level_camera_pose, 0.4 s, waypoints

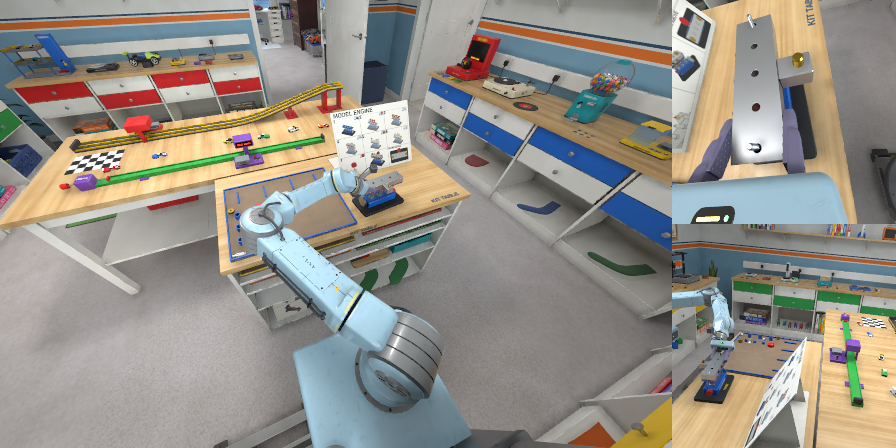R 146 579 699, 76 51 40, 46 1 -89, 51. Base. Camera 695, 0 75 66, 100 0 0
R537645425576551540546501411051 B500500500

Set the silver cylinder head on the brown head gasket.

R534645418579551535540500408042
